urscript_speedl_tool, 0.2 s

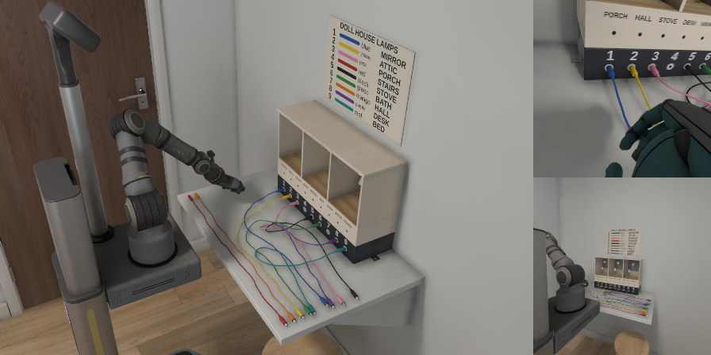R -126 1125 1674, -4 85 52, 97 16 -19, 9, tips 14 25 90, 15 55 91, 6 37 62. Base. Camera 1189, 0 54 84, 100 0 0

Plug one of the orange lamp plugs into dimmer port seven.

speedl(in_tool([-0.026, -0.151, 0.025, 0.43, -0.05, -0.62]), a=5)
rq_move(228)
set_thumb([0.000, 0.000, 0.000])
set_index([0.000, 0.000, 0.000])
set_middle([0.000, 0.000, 0.000])
set_base([0.000, 0.000, 0.00])
